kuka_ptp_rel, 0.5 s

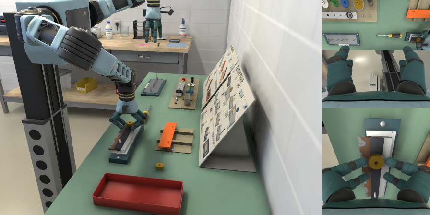R joints 86 38 -123 119 -111 61 -96, 341 -128 44, 0 0 -100, 100 5 0, 32, tips 19 -24 109, 19 24 110, -19 23 109, -19 -23 109. L joints 113 59 -91 121 -70 100 -26, 381 199 355, 0 0 -100, 0 -100 0, 112, tips 19 66 131, 19 -66 131, -19 -66 131, -19 66 131. Torso joints 844. Base. Camera 638 -1050 577, -16 90 -41, 98 18 0

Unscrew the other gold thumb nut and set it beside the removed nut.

R: PTP_REL {A1 -7.29, A2 0.85, A3 7.09, A4 1.86, A5 -4.16, A6 5.76, A7 66.17}
R: GRIP(31.9)
L: PTP_REL {A1 0.17, A2 -0.10, A3 0.13, A4 -0.17, A5 0.22, A6 0.21, A7 0.01}
SET_torso({t1 -1.8})
